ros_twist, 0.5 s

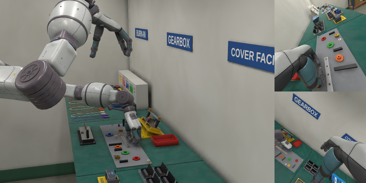R 630 -289 540, 0 0 -100, 100 0 0, 119, tips 21 -14 152, 30 130 154, 6 130 155. L 817 11 12, -1 3 -100, -21 98 3, 8, tips 24 -38 133, 26 -79 135, 8 -54 93. Base. Camera 266 -1655 691, 32 92 -22, 94 -34 -2

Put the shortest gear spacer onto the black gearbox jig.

right_twist: {linear: {x: 0.000, y: 0.000, z: 0.000}, angular: {x: 0.00, y: 0.00, z: 0.00}}
right_gripper: {position: 0.119}
right_thumb: {thumb_x: 0.000, thumb_y: 0.000, thumb_z: 0.000}
right_index: {index_x: 0.000, index_y: 0.000, index_z: 0.000}
right_middle: {middle_x: 0.000, middle_y: 0.000, middle_z: 0.000}
left_twist: {linear: {x: 0.000, y: -0.003, z: -0.007}, angular: {x: 0.00, y: 0.00, z: 0.00}}
left_gripper: {position: 0.008}
left_thumb: {thumb_x: 0.000, thumb_y: 0.000, thumb_z: 0.000}
left_index: {index_x: 0.000, index_y: 0.000, index_z: 0.000}
left_middle: {middle_x: 0.000, middle_y: 0.000, middle_z: 0.000}
cmd_vel: {linear: {x: 0.000, y: 0.000}, angular: {z: 0.000}}
